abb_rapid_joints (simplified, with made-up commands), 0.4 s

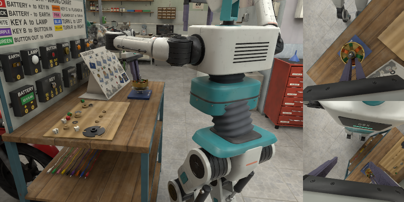R joints 150 14 -100 88 -33 99 -107, 305 -22 1222, 0 0 -100, 0 100 0, 128. L joints 93 35 -91 69 102 -90 -124, 556 212 924, -8 -14 -99, -37 92 -11, 13. Torso joints 332. Base. Camera -633 664 1264, 85 -40 -36, -42 -91 1
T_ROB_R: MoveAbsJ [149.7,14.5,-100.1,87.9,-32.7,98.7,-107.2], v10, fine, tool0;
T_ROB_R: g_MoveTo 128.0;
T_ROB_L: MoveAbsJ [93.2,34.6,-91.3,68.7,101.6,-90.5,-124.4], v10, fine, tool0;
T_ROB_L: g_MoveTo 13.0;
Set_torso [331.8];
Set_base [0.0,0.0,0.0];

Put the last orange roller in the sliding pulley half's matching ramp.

T_ROB_R: MoveAbsJ [149.5,14.7,-100.3,88.9,-32.9,97.9,-107.0], v10, fine, tool0;
T_ROB_L: MoveAbsJ [95.5,35.1,-90.8,68.2,102.6,-93.0,-124.9], v80, fine, tool0;
T_ROB_L: g_MoveTo 28.0;
Set_torso [336.6];
